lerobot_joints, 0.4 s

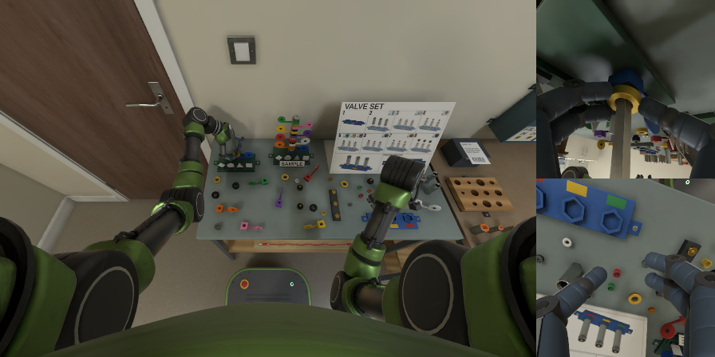R joints 20 -3 137 -29 -102 -147, 383 -388 911, 0 0 -100, -38 93 0, 38, tips 0 -28 146, 12 27 147, -12 27 147. L joints 5 34 62 47 -83 145, 646 139 812, -32 -38 -86, 77 -64 0, 21, tips 0 19 128, 12 -20 130, -12 -19 130. Torso joints 562. Base. Head 0 60. Camera 101 0 1551, 50 0 -87, 0 -100 0
{"right_j1.pos": 20.5, "right_j2.pos": -3.3, "right_j3.pos": 136.7, "right_j4.pos": -28.8, "right_j5.pos": -101.8, "right_j6.pos": -146.6, "right_grip.pos": 30, "right_thumb_x.pos": 0.0, "right_thumb_y.pos": -27.7, "right_thumb_z.pos": 145.8, "right_index_x.pos": 11.5, "right_index_y.pos": 27.2, "right_index_z.pos": 146.6, "right_middle_x.pos": -11.5, "right_middle_y.pos": 26.9, "right_middle_z.pos": 146.8, "left_j1.pos": 4.9, "left_j2.pos": 33.6, "left_j3.pos": 61.8, "left_j4.pos": 47.0, "left_j5.pos": -83.0, "left_j6.pos": 145.5, "left_grip.pos": 17, "left_thumb_x.pos": 0.0, "left_thumb_y.pos": 19.2, "left_thumb_z.pos": 127.6, "left_index_x.pos": 11.5, "left_index_y.pos": -19.6, "left_index_z.pos": 130.1, "left_middle_x.pos": -11.5, "left_middle_y.pos": -19.0, "left_middle_z.pos": 130.5, "t1.pos": 561.7, "forward.pos": 0.0, "left.pos": 0.0, "turn_left.pos": 0.0, "pan.pos": -0.1, "tilt.pos": 60.0}

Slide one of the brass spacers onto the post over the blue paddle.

{"right_j1.pos": 20.5, "right_j2.pos": -3.3, "right_j3.pos": 136.6, "right_j4.pos": -28.8, "right_j5.pos": -101.8, "right_j6.pos": -146.6, "right_grip.pos": 30, "right_thumb_x.pos": 0.0, "right_thumb_y.pos": -27.6, "right_thumb_z.pos": 145.8, "right_index_x.pos": 11.5, "right_index_y.pos": 27.3, "right_index_z.pos": 146.6, "right_middle_x.pos": -11.5, "right_middle_y.pos": 27.0, "right_middle_z.pos": 146.7, "left_j1.pos": 4.8, "left_j2.pos": 33.6, "left_j3.pos": 61.1, "left_j4.pos": 46.9, "left_j5.pos": -82.4, "left_j6.pos": 144.8, "left_grip.pos": 5, "left_thumb_x.pos": 0.0, "left_thumb_y.pos": 14.3, "left_thumb_z.pos": 126.1, "left_index_x.pos": 11.5, "left_index_y.pos": -12.8, "left_index_z.pos": 127.3, "left_middle_x.pos": -11.5, "left_middle_y.pos": -12.9, "left_middle_z.pos": 127.3, "t1.pos": 561.6, "forward.pos": 0.0, "left.pos": 0.1, "turn_left.pos": 0.0, "pan.pos": -0.1, "tilt.pos": 60.0}
